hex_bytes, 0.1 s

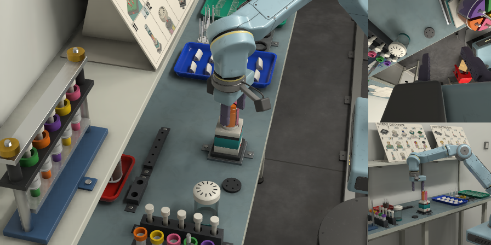R 89 814 1015, 0 100 0, 55 0 84, 56. Camera 1001, 0 63 78, 100 0 0

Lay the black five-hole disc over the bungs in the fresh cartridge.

7A878F93A7F9802745386
